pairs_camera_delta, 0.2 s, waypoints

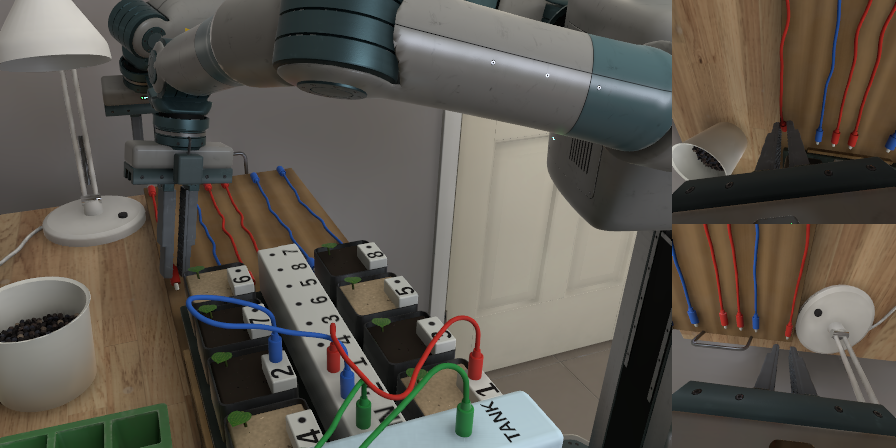R -326 -112 1152, -14 69 71, -95 12 -30, 19. L -216 57 874, -11 96 26, 85 -4 52, 12. Base. Camera 520, -1 -89 -46

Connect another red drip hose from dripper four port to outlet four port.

R: position x=+2 y=+21 z=-17 rotation rx=+7.3 ry=-1.4 rz=+3.2 | L: position x=+0 y=-1 z=-1 rotation rx=+4.6 ry=-2.0 rz=+2.0 grip=-12 | base forward=+0 left=+0 turn_left=+0.0
